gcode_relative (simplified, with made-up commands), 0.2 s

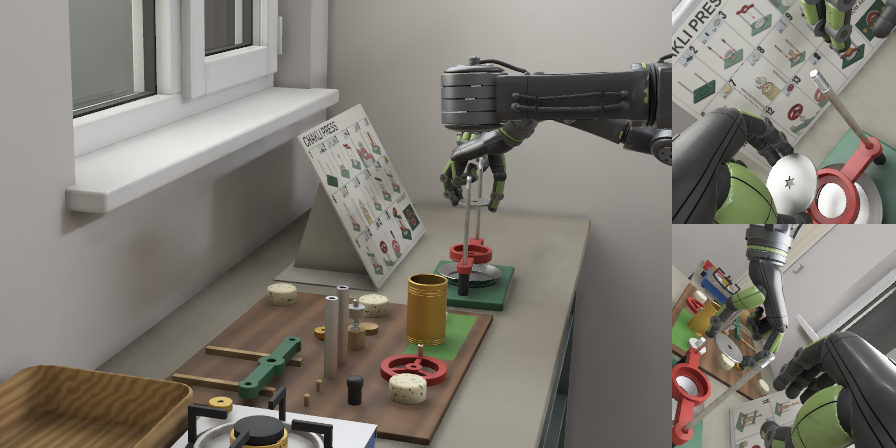R 549 -79 206, 11 58 -81, -15 81 57, 30, tips 15 25 124, 21 69 126, 4 69 125, -12 70 122, -28 72 109. L 488 51 162, 4 1 -100, -100 -4 -4, 52, tips 15 -12 124, 24 -79 125, 6 -78 125, -10 -42 57, -22 -41 52. Base. Camera -393 1657 588, 57 -78 -25, -80 -60 2

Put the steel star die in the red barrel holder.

T1 G91 G1 X0.0 Y0.0 Z0.0 A0.0 B0.0 C0.0 S30.2
T2 G91 G1 X0.6 Y0.3 Z-33.8 A0.0 B0.0 C0.0 S37.4
